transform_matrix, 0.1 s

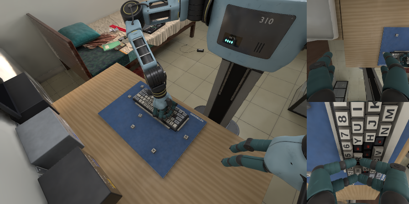R 409 -127 33, 0 26 -97, -100 0 0, 5, tips 19 -10 109, 19 11 110, -19 6 107, -19 -6 107. L 524 212 296, 0 0 -100, 0 -100 0, 112, tips 19 66 131, 19 -66 131, -19 -66 131, -19 66 131. Base. Camera 682 110 606, -40 -47 -79, -68 73 -9
right matrix: 0.002 -1.000 0.001 0.409 -0.965 -0.002 0.262 -0.127 -0.262 -0.001 -0.965 0.033; gripper: 0.005; thumb: 0.019 -0.010 0.109; index: 0.019 0.011 0.110; middle: -0.019 0.006 0.107; ring: -0.019 -0.006 0.107
left matrix: 1.000 0.000 -0.003 0.524 0.000 -1.000 0.000 0.212 -0.003 0.000 -1.000 0.296; gripper: 0.112; thumb: 0.019 0.066 0.131; index: 0.019 -0.066 0.131; middle: -0.019 -0.066 0.131; ring: -0.019 0.066 0.131
base: 0.000 0.000 0.000

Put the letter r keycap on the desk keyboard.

right matrix: 0.002 -1.000 0.001 0.408 -0.965 -0.002 0.262 -0.127 -0.262 -0.001 -0.965 0.033; gripper: 0.007; thumb: 0.019 -0.012 0.109; index: 0.019 0.013 0.110; middle: -0.019 0.008 0.107; ring: -0.019 -0.008 0.107
